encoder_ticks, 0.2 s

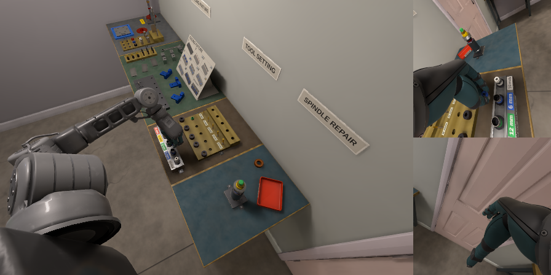R joints -1 70 49 136 85 -107 31, 344 -400 484, 0 0 -100, 100 0 0, 96, tips 15 -12 123, 21 106 124, 4 106 125, -13 107 122. L joints -44 41 43 106 92 -82 -82, 261 513 102, 1 0 -100, -50 87 0, 7, tips 15 -34 124, 24 -56 126, 6 -55 125, -10 -42 57. Torso joints 691. Base. Head 63 56. Camera 192 63 784, 25 50 -83, 89 -45 0
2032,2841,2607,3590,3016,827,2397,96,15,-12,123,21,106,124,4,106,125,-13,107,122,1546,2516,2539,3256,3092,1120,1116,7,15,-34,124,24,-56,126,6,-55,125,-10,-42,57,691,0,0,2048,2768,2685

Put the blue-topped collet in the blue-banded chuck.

2032,2842,2606,3590,3016,828,2397,96,15,-12,123,21,106,124,4,106,125,-13,107,122,1528,2496,2548,3269,3089,1119,1106,0,17,-47,120,22,-48,123,6,-51,123,-10,-42,57,691,0,0,2048,2767,2684
